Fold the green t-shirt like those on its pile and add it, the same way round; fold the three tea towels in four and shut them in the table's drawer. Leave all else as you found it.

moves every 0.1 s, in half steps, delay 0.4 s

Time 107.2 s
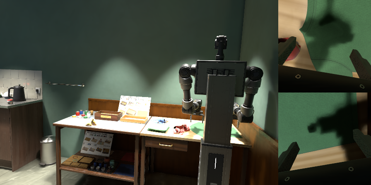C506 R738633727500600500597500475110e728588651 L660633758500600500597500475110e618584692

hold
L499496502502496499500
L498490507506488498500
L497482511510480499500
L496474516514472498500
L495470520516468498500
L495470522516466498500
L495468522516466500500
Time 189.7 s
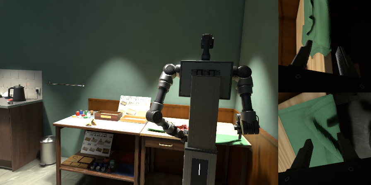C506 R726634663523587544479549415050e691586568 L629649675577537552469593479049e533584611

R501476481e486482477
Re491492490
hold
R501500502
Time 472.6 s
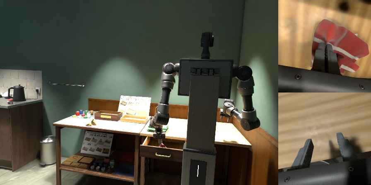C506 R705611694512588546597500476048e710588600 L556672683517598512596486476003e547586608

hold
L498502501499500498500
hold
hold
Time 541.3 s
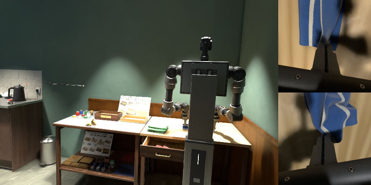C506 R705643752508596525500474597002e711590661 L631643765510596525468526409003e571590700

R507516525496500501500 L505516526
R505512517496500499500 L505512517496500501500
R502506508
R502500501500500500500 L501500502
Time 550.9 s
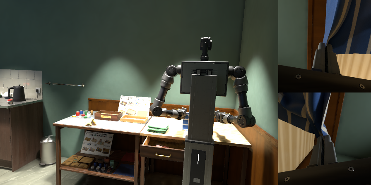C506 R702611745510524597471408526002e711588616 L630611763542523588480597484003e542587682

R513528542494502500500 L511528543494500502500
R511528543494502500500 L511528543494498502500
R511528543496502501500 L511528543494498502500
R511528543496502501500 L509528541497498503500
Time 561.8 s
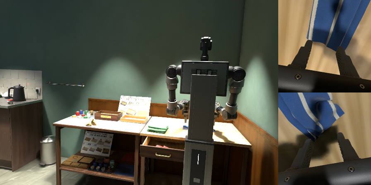C506 R705635757506598520534480592050e703588668 L633635772508598519483520404049e583590698

R494512533489472499500 L504512524491504504500
R496514532489472499500 L506514523493504504500
R498518532491474498500 L506516523493504504500
R496522526491478498500 L506522521491502504500
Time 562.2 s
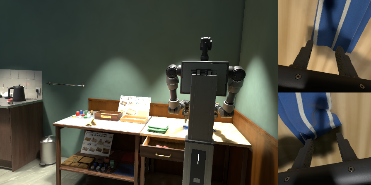C506 R704638763503599513515487598047e700585678 L635638777505599512480513403046e588587705

R498536517491484496500 L504536515490500503500
R499548511493488496500e492474539 L503548510492500502500
R499544504495492497500 L499544504494500502500
R497530503496496499500 L499530502
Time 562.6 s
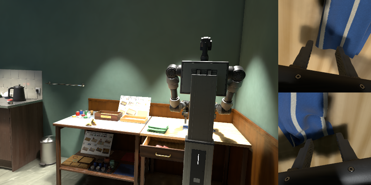C506 R703642770503600506495494600047e699580688 L636641782502600506477506403046e592584713

R500514500498498499500 L500516500
L500504500500500500500
hold
hold
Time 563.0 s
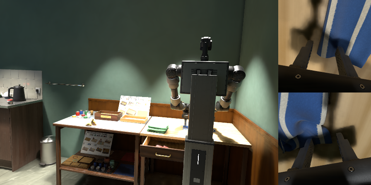C506 R703650772504600501487499599047e698575696 L636649784500600501477501403046e595580719

hold
R500502500 L500502500
R500504500 L499504498
R500506500 L499504498
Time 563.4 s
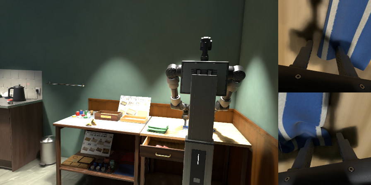C506 R703651772505600500486500599047e698574698 L636651784500600500477500403046e595579720

R500506500 L500504500
R500506500 L500506500
R500506500 L500506500
R500504500500500500494 L500506500500500500494
L500506500
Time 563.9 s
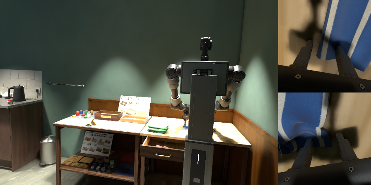C506 R703652772505600500487500599047e698573698 L636652784500600500477500403046e595579720

hold
hold
R501506502500500500494 L501506502500500500494
hold
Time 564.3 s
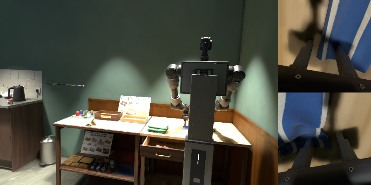C506 R703653772505600500487500599047e698573699 L636653784500600500477500403046e595579721

hold
L501504502
R501504502502500499494 L501504502501500498494
hold
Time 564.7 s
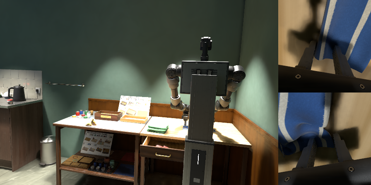C506 R703653772505600500487501599035e698573699 L636653783500600500477500403035e596579721

L501506502
R500506500
R500506500500500500494 L501506502500500500494
hold
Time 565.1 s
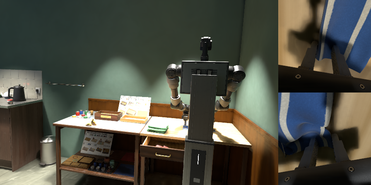C506 R703653772505600500487500599029e698573699 L636653783500600500477500403029e595579721

R501506502 L501504502
hold
R501506502500500500494 L501506502500500500494
hold
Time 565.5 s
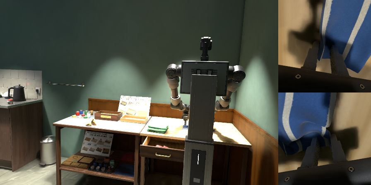C506 R703653772505600500487500599023e698573699 L636653783500600500477500403024e595579721

hold
hold
R500506500500500500494 L501504502502500499494
hold
L500506500500500500497
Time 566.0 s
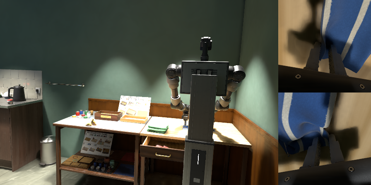C506 R703653772505600500487501599018e698573699 L636653783500600500477500403018e596579721

hold
R500506500500500500495 L500506500500500500497
R500506500500500500504
hold
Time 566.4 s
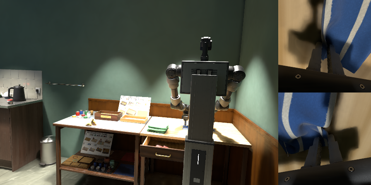C506 R703653772505600500487501599015e698573699 L636653784500600500477500403010e595579721

R502506499500500500504
L498506501500500500497
hold
hold
hold
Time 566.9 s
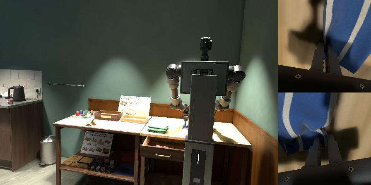C506 R702653772505600500487501599014e698573699 L636653784500600500477500403006e595579721

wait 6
R501500496501502502500 L498498499
R502490493502504501500 L497488497
R501480489502506501504 L497478495502500499500
R502472485503510503504 L496468493
R501468481505512503504 L496466491504502499500
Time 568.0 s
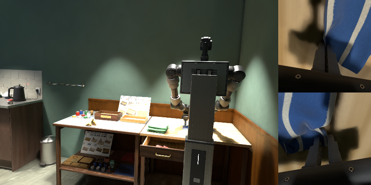C506 R703653772505600500487500599013e698573699 L636653784500600500477500403003e595579721

R502468477507514502504 L495468489506502498500
R500472477507514502504 L493472487508502498500
R501474479507516504500 L493474487508502498500
R502478483505512503500 L494478491506502498500
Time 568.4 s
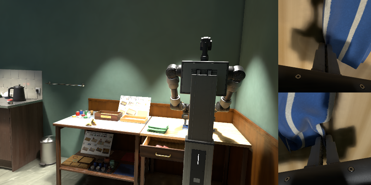C506 R703649771503600502491498600005e698576694 L635649783500600501477501403003e594581718

R501484487504508501500 L496484493
R500492494502504499500 L499492498502500499500
hold
hold
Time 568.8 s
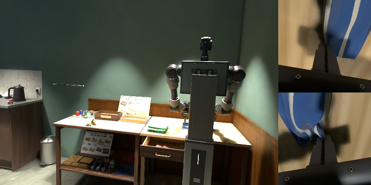C506 R703643766502600507502493600003e698581685 L634643781502600506475507403003e591584712

hold
hold
R498492494502502501500 L498492494502500499500
R497482488505504503500 L496482491504500499500
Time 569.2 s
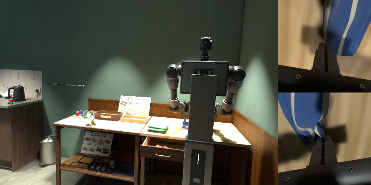C506 R703641764502600509506491599003e699583682 L634640780502600508475508404003e590585711

R497472482507508502500 L493472487507500496500
R498466478509510502500 L492464486509500496500
R498462478509510502500 L493462481509500496500
R498462478509508502500 L494462483508500498500
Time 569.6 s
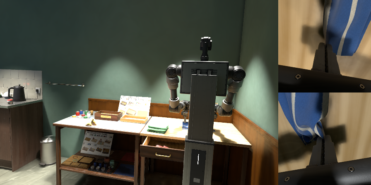C506 R703640764501600510506490599003e699583682 L633640779502600509475509404003e590585710

R496464478509508502500 L494464485508500498500
R496464478509508502500 L492464484508500498500
R498464476509508502500 L491464482509500496500
R495464474509506502500 L490466478509500496500
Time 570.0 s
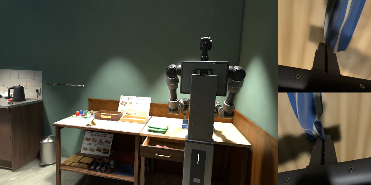C506 R703632760501599516513484598003e699586675 L632632776505599515475516404003e588587704

R495466472509506502500 L491466475509502496500
R495466472509506502500 L491466475508502498500
R495466472509504502500 L492466477508500498500
R495468474508504500500e526504474 L492468477507500496500
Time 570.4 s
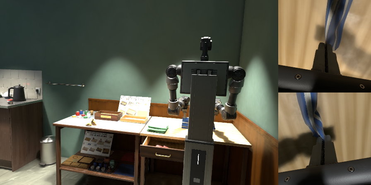C506 R702625755500597523519478596003e701588668 L630625772508597521476522406003e586589699

R496474478506504500500e524502481 L495474481505500497500
R498482484504504501500e517502487 L496482486504500499500
R498490492e505502495 L498490494
Re502500499
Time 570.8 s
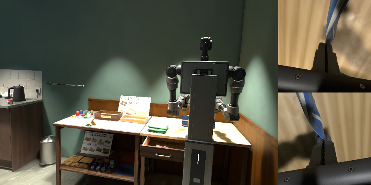C506 R701617749500596529522472593003e704590661 L629617767510596527476528407003e583591693

R501500502
hold
hold
hold
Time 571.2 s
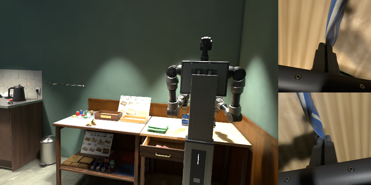C506 R700614746501595532524469592003e708590658 L628614765511595529476531408003e582591690

hold
hold
hold
hold
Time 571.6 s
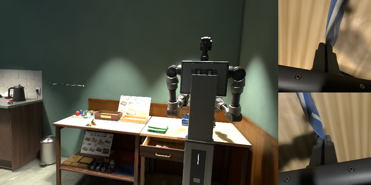C506 R700614746501595531524469592003e708590659 L628614765511595529476531408003e583591690

hold
hold
hold
hold
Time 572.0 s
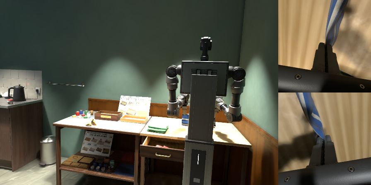C506 R700614747501595531524469592003e708590659 L628614765511595529476531408003e583591690

hold
hold
hold
hold
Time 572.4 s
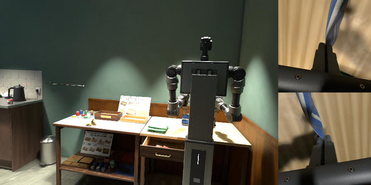C506 R700614746501595531524469592003e708590659 L628614765511595529476531408003e583591690

hold
hold
R495498505 L491498506502500499500
R489498513502500499500 L485498514
R483496523 L477496524502500499500
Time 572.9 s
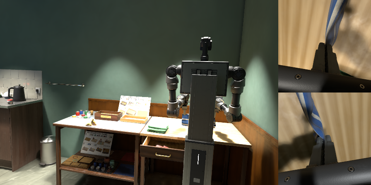C506 R700614746501595531524469592003e708590659 L628614765511595529476531408003e583591690

R480496528504498499500 L473496530502500499500
R479504524 L472504526
R481514513 L475514517502500499500
R482524503 L480524503
R485532491502500499500 L481532492
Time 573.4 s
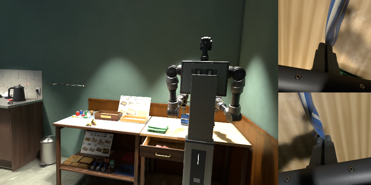C506 R699614748501595532524469592003e708590661 L626614767511595530476531408003e583591690

R489534482504500499500 L487536483504500499500
R493534475 L491534475
R492532471504500499500 L492532471504500499500
R492532471504500499500 L492532471504500499500
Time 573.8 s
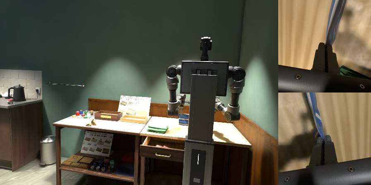C506 R695616752501594533523468592003e706590663 L620616772512595530476532408003e583591689

R495532472506500498500 L492532471505500497500
R495532472 L493532473
R492532471504500499500 L493532473504500499500
R492532471504500499500 L493532473504500499500
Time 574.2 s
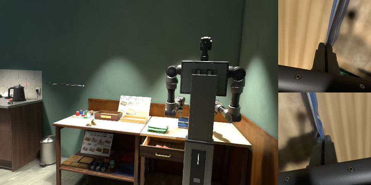C506 R693624748502594535523465591003e706591656 L618623767512594533476535409003e575592684

R492532471503500497500 L493532473504500499500
R492532471504500499500 L494532470503500497500
R494530470506500498500 L492530469506500498500
R492530469e504500466 L494530469
